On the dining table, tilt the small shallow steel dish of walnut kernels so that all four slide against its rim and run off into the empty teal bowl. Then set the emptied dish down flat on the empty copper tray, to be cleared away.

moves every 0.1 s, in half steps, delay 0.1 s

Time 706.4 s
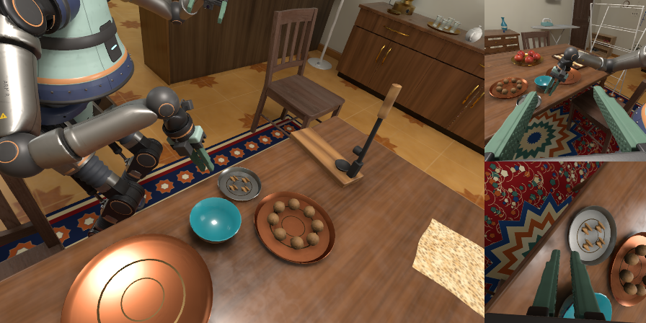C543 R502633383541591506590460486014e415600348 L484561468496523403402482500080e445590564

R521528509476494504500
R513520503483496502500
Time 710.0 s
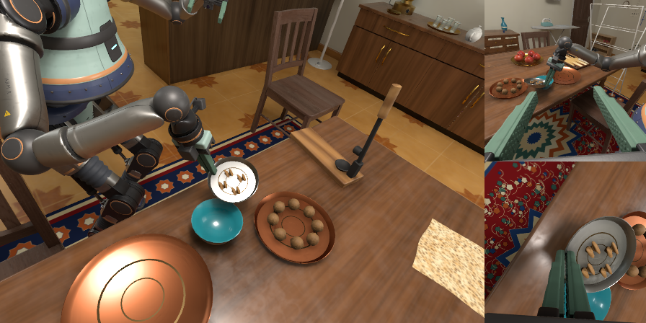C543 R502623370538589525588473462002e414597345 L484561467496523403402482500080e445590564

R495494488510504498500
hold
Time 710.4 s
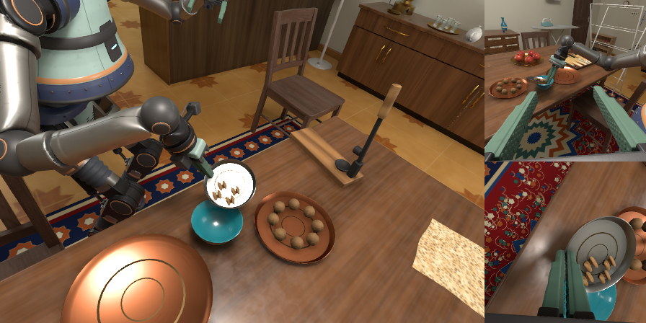C543 R501623368539588528587474459002e412597344 L484561467496523403402482500080e445590564

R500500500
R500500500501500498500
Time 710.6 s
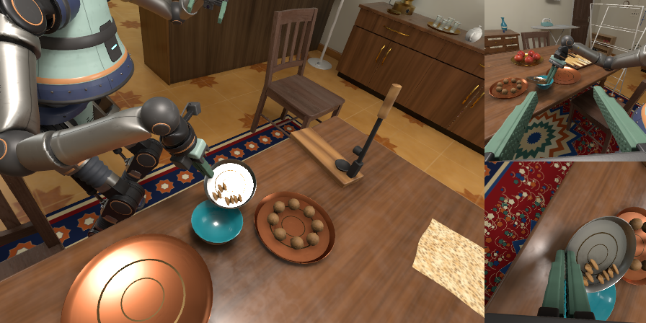C543 R501623368539588528588474459002e412597344 L484561467496523403402482500080e445590564

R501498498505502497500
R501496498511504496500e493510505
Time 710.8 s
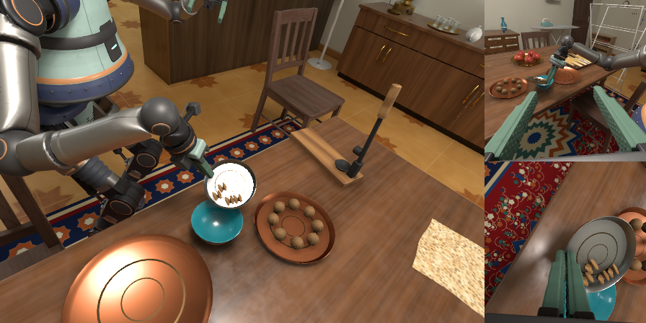C543 R501623368540587530587474458002e411597344 L484561467496523403402482500080e445590564

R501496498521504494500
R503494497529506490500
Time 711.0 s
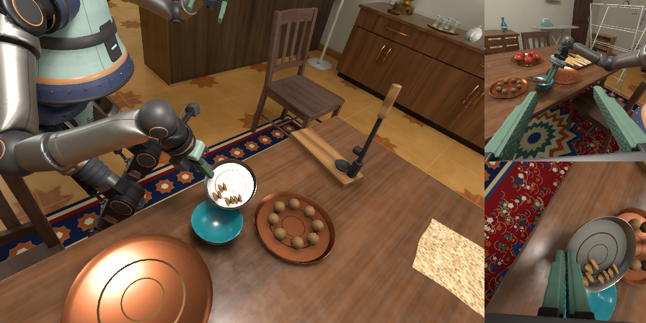C543 R501622368541585533586475456002e410599345 L484561467496523403402482500080e445590564

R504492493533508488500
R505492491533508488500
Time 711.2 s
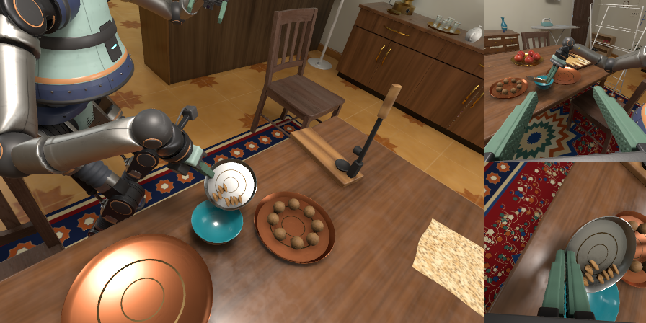C543 R502622368545579542584478451002e407601346 L484561467496523403402482500080e445590564

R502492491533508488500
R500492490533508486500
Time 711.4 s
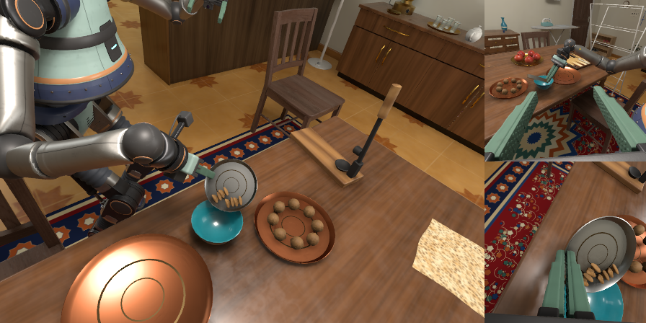C543 R502621366551568552581482444002e405603347 L484561468496523403402482500080e445590564

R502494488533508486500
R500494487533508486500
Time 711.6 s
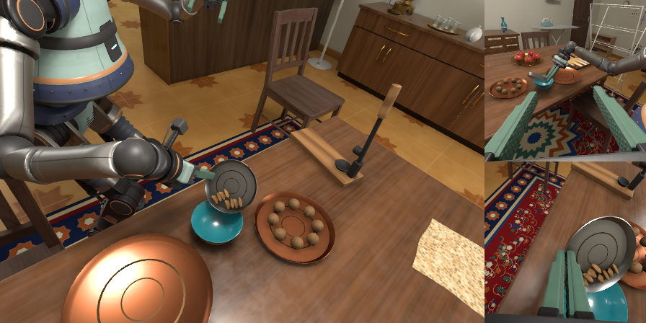C543 R502620365556559558578484440002e403606349 L484561468496523403402482500080e445590564

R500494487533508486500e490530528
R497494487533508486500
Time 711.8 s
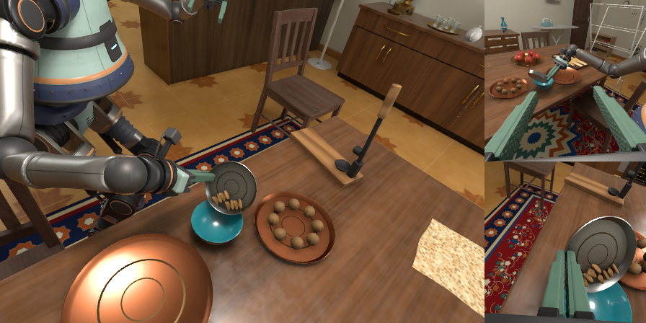C543 R502619363561548563575488435002e401609352 L484561467496523403402482500080e445590564

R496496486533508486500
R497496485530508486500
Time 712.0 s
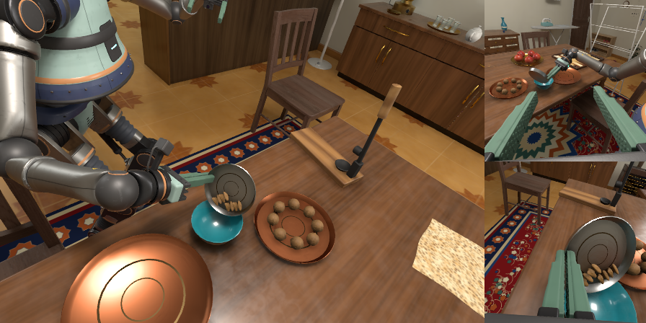C543 R502619362566536566573493432002e401612354 L484561467496523403402482500080e445590564

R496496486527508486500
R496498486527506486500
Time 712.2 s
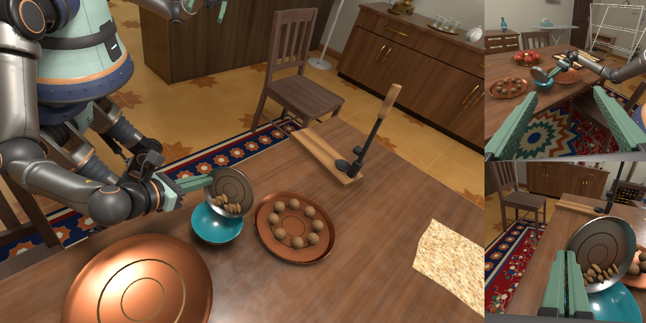C543 R501618360569526567570496429002e400614357 L484561467496523403402482500080e445590564

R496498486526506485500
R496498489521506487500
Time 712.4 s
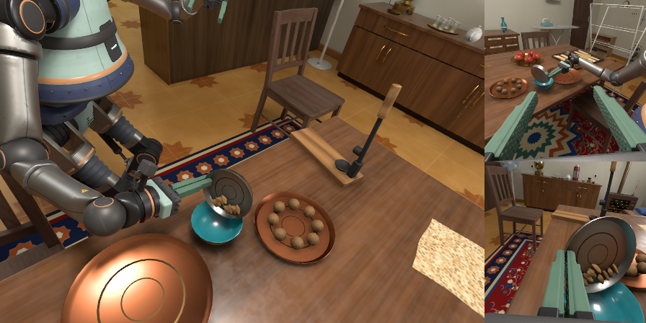C543 R501618359572515568569499427002e400616359 L484561467496523403402482500080e445590564

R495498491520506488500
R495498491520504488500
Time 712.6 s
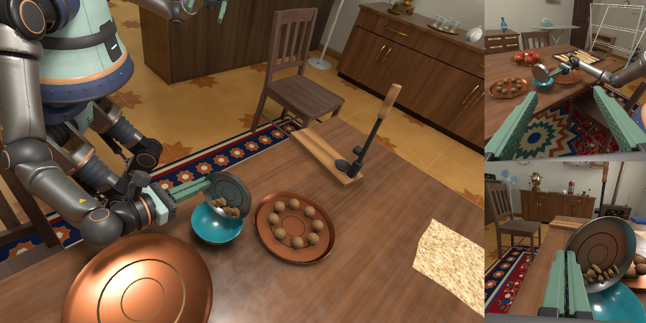C543 R500618358574506567567502426002e400617362 L484561468496523403402482500080e445590564

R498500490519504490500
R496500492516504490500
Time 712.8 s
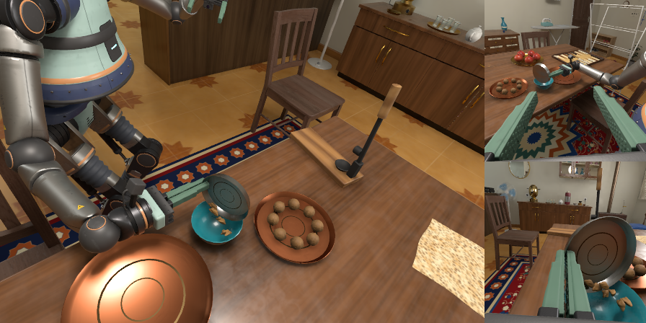C543 R500618357575498566566505425002e401618363 L484561467496523403402482500080e445590564

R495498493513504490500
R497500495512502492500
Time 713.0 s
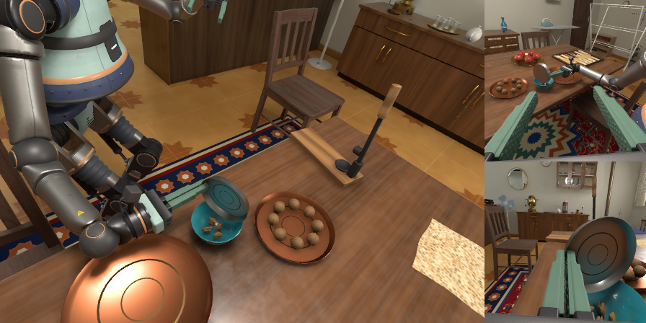C543 R499618356576492565565507424002e401619365 L484561467496523403402482500080e445590564

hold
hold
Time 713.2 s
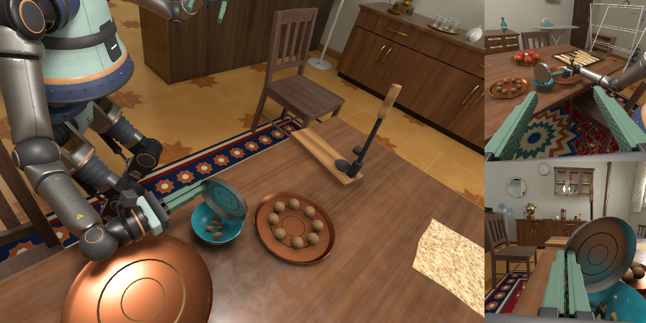C543 R499618355576489564565508424002e402619365 L484561467496523403402482500080e445590564

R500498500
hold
